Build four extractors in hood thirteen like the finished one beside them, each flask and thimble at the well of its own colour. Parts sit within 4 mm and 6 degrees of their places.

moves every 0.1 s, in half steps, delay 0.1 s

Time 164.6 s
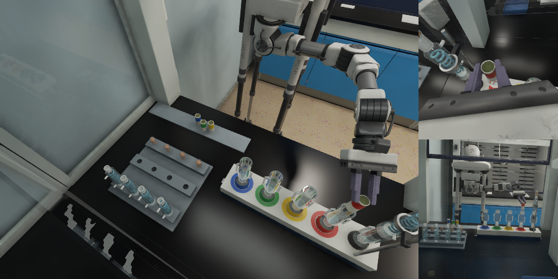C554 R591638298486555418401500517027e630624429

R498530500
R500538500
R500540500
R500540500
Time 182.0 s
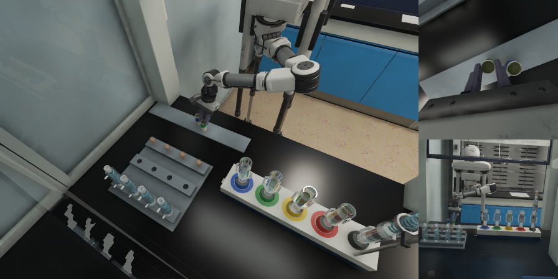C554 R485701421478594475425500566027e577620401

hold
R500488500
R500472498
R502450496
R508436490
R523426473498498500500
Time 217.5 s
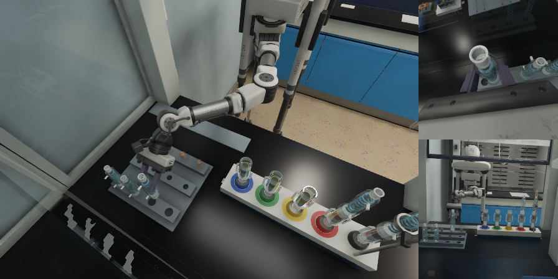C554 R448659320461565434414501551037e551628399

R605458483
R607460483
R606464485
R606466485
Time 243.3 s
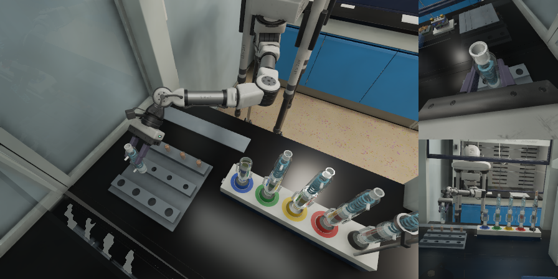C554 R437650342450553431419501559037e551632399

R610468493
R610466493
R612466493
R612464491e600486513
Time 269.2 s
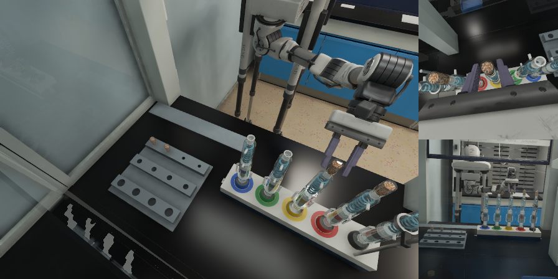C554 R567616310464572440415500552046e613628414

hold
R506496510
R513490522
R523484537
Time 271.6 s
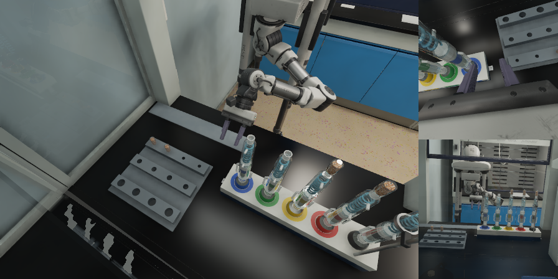C554 R506661365464571440414500552046e607660413

R411546550
R411544548
R411546548
R409546550
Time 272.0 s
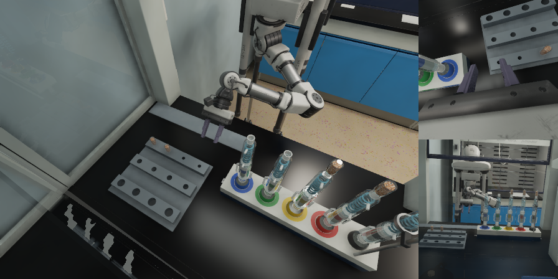C554 R488670375464571440414500552046e593662407

R411546550
R409544548
R409544548500498500500
R409546546
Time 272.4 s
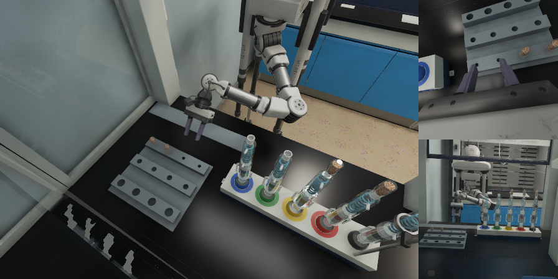C554 R469680385464571440414500551046e575665403

R411546546e416486488
R417546538e422482492
R427542530e432494498
R446536517e452508505
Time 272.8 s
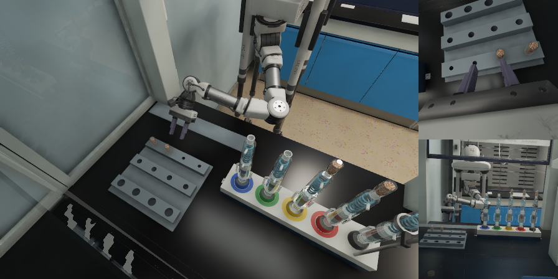C554 R452689393465571439414500551046e558663402

R468524507
R486512500
hold
hold
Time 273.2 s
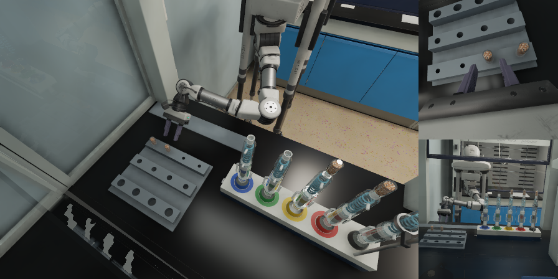C554 R448693394464571439414500551046e554664403

hold
hold
hold
R502500502
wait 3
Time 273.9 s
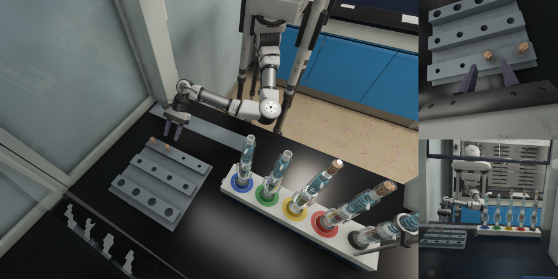C554 R448693394464571440414500551046e554664403

R496506494
R492514486
R487526478
R483534472
R483536470
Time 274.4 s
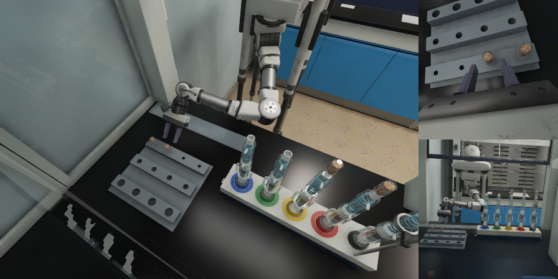C554 R446696391464571440414500551046e553666403

R485532472
R487524478
R490518486
R496510492
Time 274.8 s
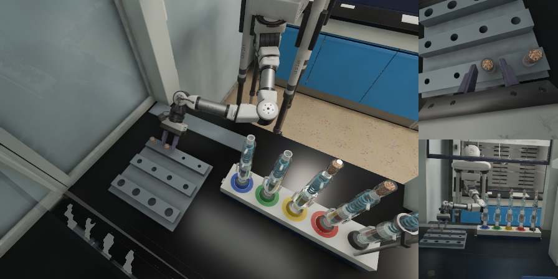C554 R443702386465571440414500551046e552667404

hold
hold
R500500500500500500476
hold
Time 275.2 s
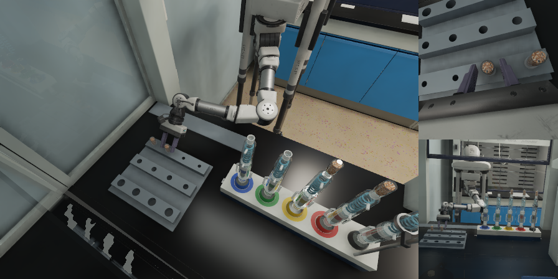C554 R443703385464571440414500551046e552667404

hold
hold
hold
R500500500500500500496
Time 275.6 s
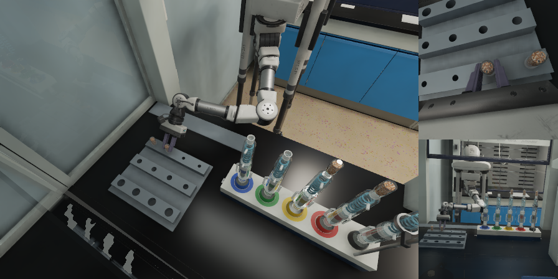C554 R443703385464571440414500551024e552667404

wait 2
R500486500
R500470500
R500448500
R500432498
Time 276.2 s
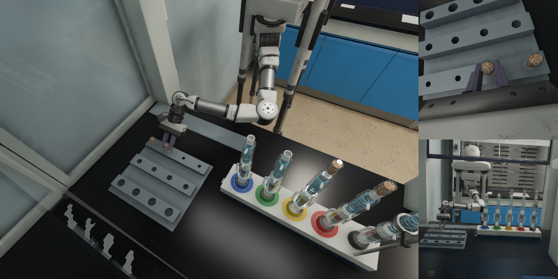C554 R443698385464571440414500551024e552665403

R508416488
R521410475
R535408455
R545410445
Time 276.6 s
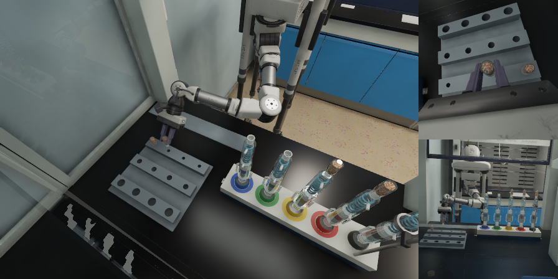C554 R448678379464571440414500551024e554657401

R552412439
R556416437
R560420436
R562422438
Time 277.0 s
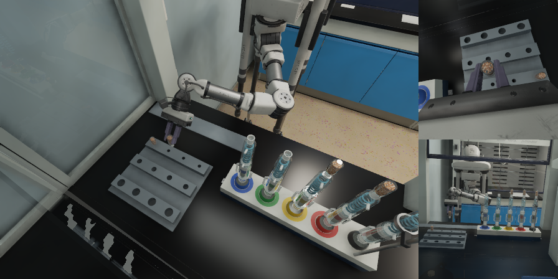C554 R458663367465571440414500551024e564648399

R564422438
R566424440
R570426440
R572428440
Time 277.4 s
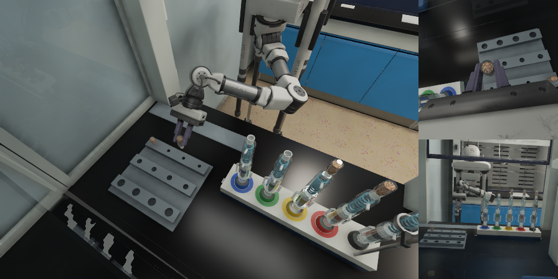C554 R471647355464571440414500551024e574641399

R574430442
R576430444500502500500
R579432446
R581432448
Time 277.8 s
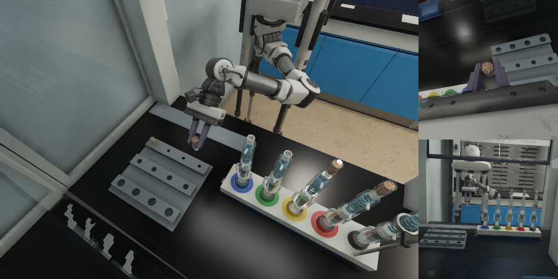C554 R487633343464572440415500552024e583635400

R583434450
R587436454
R591440456
R595442461
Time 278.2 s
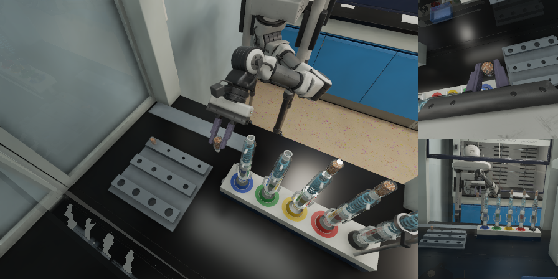C554 R504620333464572440415500552024e591629403

R599446465
R601450469
R605456475
R607464481e539496519
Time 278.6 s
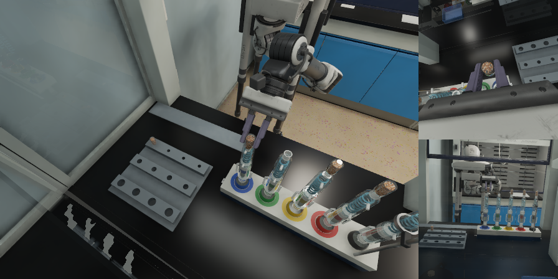C554 R528609326464572440414500552024e599625407

R600478487e539504519
R586492490
R564504494
R540510495
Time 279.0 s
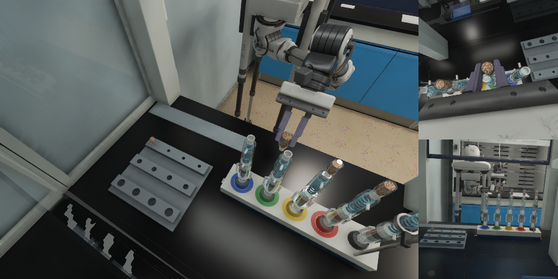C554 R543607324464571440414500552024e607626410

R516510496
hold
hold
hold
hold
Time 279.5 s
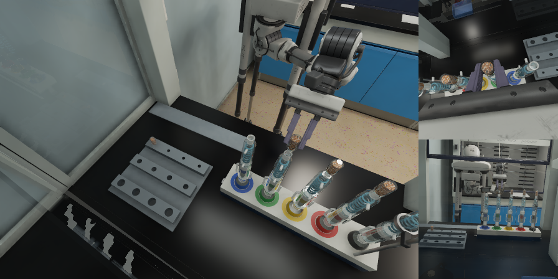C554 R545608324464572440414500552024e608627411

R500510500
R500520502
R502528500
R502528500
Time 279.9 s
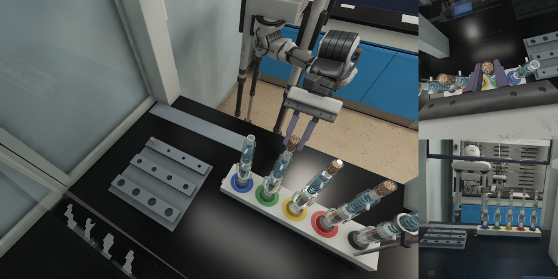C554 R545612324464571440414500552024e609629411

R500526500
R500520500
R500512500
hold
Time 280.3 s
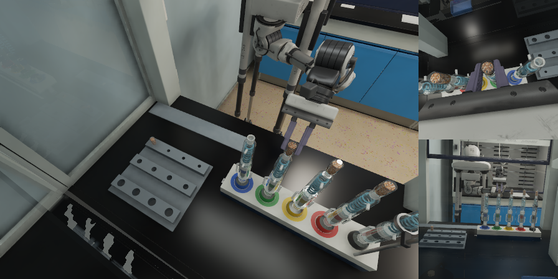C554 R545616324464571440414500552024e610632412

hold
R500500500500502500522
hold
hold
hold
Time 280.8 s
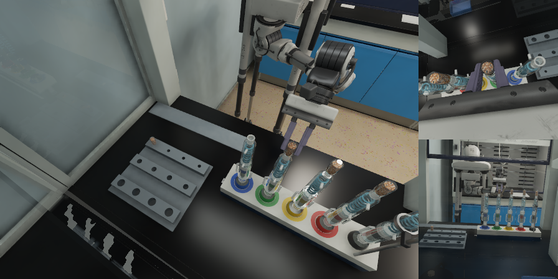C554 R545616324463571440415500552024e610632412

hold
hold
hold
hold
R506496510
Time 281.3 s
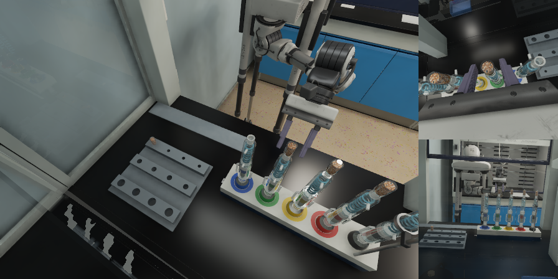C554 R545616324463571440415500552046e610632412

R513492522
R523486537
R525486547
R507504552
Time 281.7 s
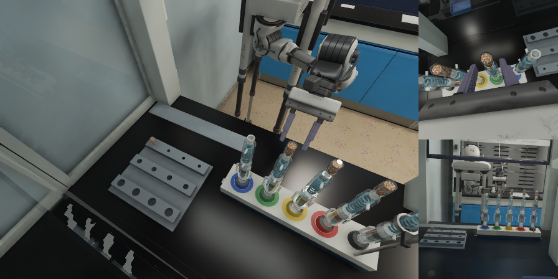C554 R549614331463571440415500552046e615633415

R483528552
R457554553
R441566554e504552504
R428572556e490552496
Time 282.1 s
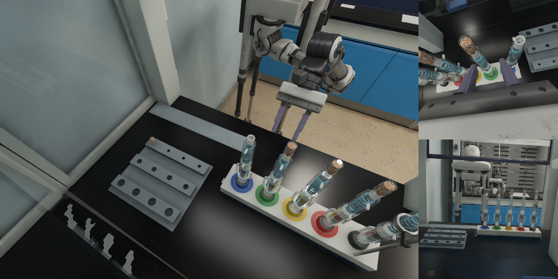C554 R540624343463571440415500552046e618640417

R424570556
R422568556
R421564554
R419562554
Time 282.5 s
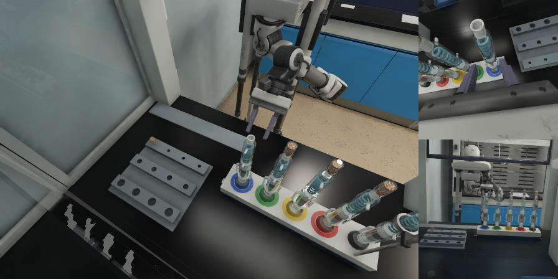C554 R526636353463571440415500552046e614649415

R417562554500498500500
R415560554
R413556554
R413554554
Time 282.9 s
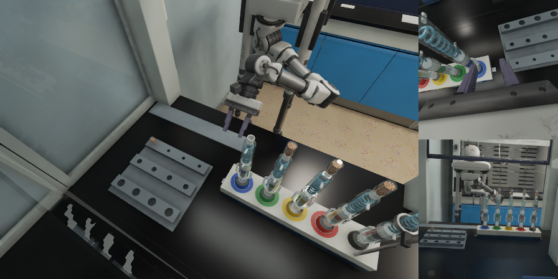C554 R509648365464571439414501551046e606653411

R413554552
R411552552
R409552552
R409550552
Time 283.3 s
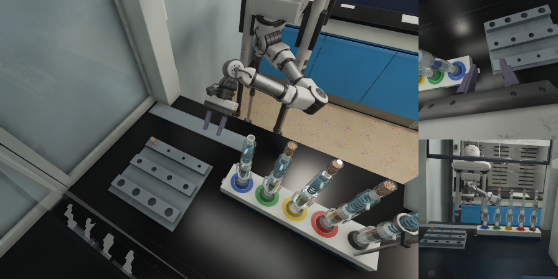C554 R488660377464571439414500551046e593655405

R409550552e417518478
R409548550
R407548549
R405546549e410492486
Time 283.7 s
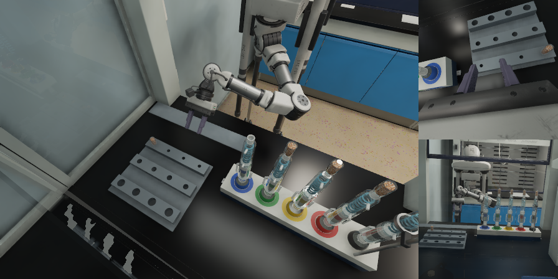C554 R469670387464571440414500552046e575658401

R405548549e412478488
R407546547e410486494
R407548547e406498501
R405550547e402484505
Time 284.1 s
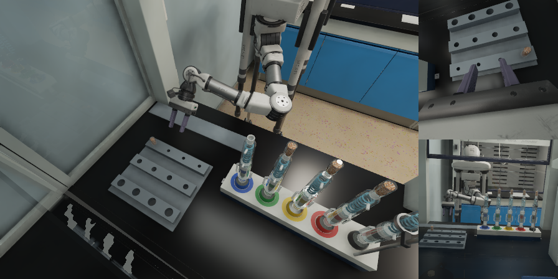C554 R452679396464571439414501551046e556655400

R407548545e406482509
R413546540e414496516
R421546532
R444538516
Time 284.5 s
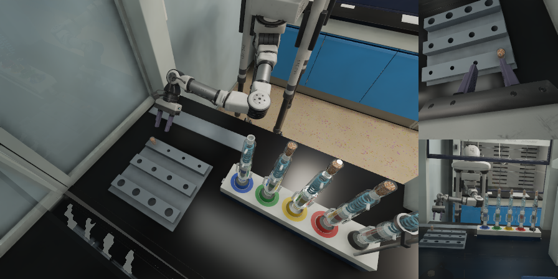C554 R433690405464571439414501552046e538654403

R466528507
R486512500500500502500
hold
R500500500
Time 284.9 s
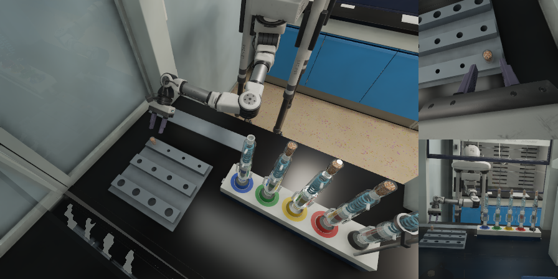C554 R430693405464571439414500552046e534656405

R500500500
R500502498
R498506494
R494514488
R487526478
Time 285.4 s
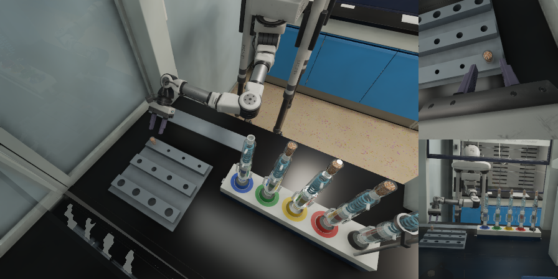C554 R429694404464571439414500551046e534656405

R483534472
R483536470
R483532472
R487526478
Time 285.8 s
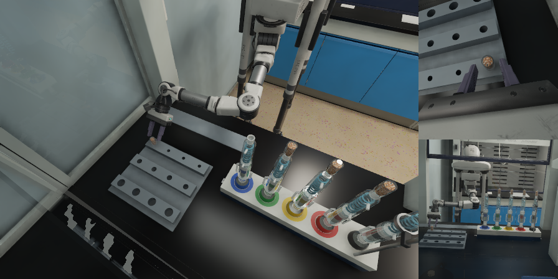C554 R426701398464571439414500551046e533659406

R490518486
R496510492
hold
R500500500
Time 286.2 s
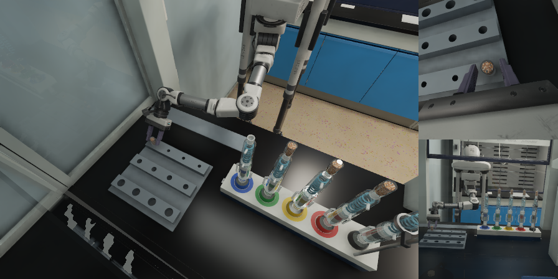C554 R425704396464571440414500552046e533660406

R500500502500500500476
hold
R500500500
hold
hold
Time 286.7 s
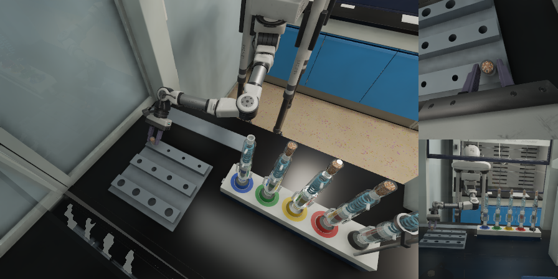C554 R425704396464571440414500552024e532660406

R500498500500500500496
hold
hold
hold
R500488500
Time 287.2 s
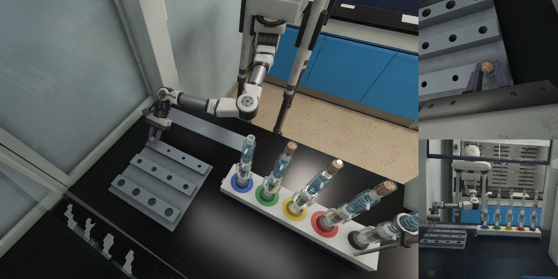C554 R424703396464571440414500552024e533660406

R500472500
R500448500
R502430498
R514416490
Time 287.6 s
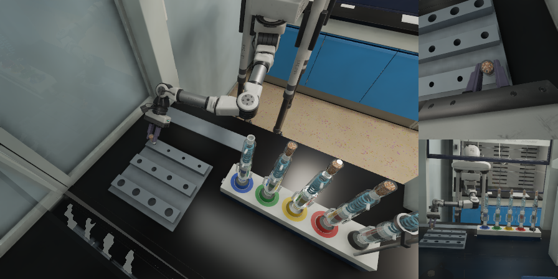C554 R425694396464571439414500552024e532655405

R533412481
R553412467
R567416458
R577422454
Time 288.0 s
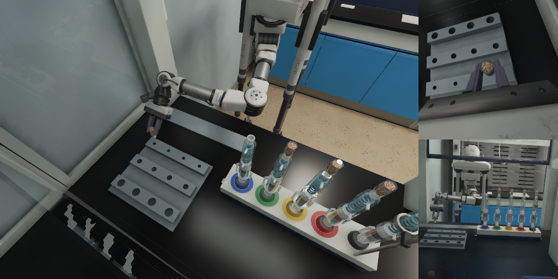C554 R434676390464571440414500552024e541647401

R579424452
R581428452
R581430450
R581432450
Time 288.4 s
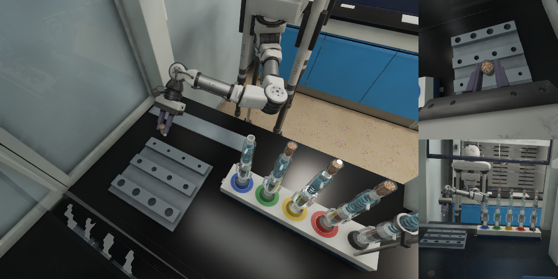C554 R451661380464571440414500552024e558641398

R581430450
R583430452
R583430450
R583432450
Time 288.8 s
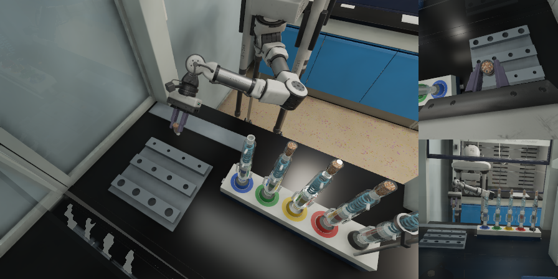C554 R467647370464571439414500552024e573636399

R583432450
R583432450
R583432450
R583432452
